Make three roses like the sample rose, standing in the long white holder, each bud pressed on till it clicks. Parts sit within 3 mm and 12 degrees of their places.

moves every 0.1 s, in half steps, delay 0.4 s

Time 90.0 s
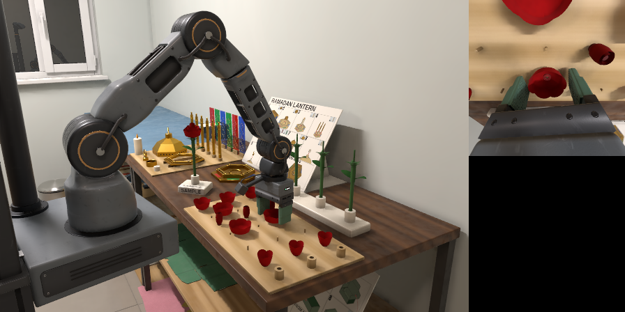C516 R523613487500600500438500578067e480494464

hold
R500488500500500500495
R502474502
R510458504500502500500
R522446509
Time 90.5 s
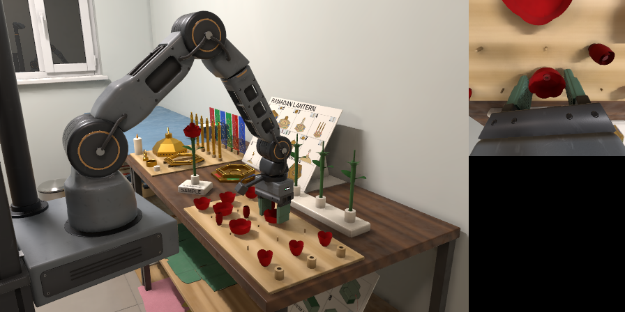C516 R523613487500600500438500578057e480494464

R535430515500504500500
R545418520500506500500
R547412520500506500500
R547410520500506500500
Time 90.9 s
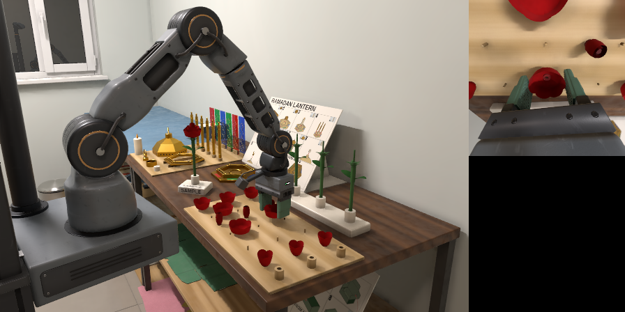C516 R524607488500600500438500579057e477490462

R549408520500506500500
R547410520500508500500
R547412520500508500500
R547412520500506500500
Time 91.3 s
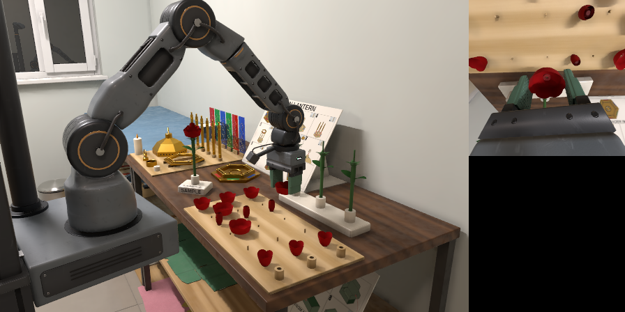C516 R534589492500600500441500581056e474487461

R547416520500506500500
R547426520500506500500
R549452520500506500500
R551480522
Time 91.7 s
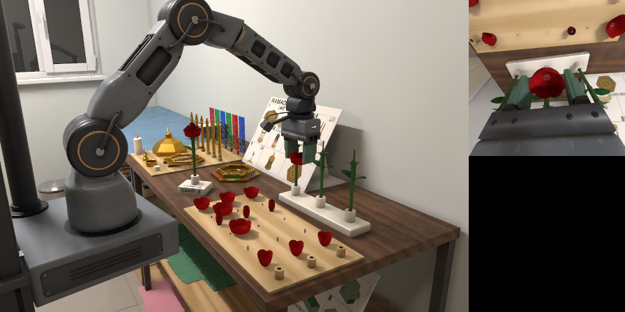C516 R544570496500600500446500584056e474487460

R539502518500502500500
R522510511
R508508502
hold
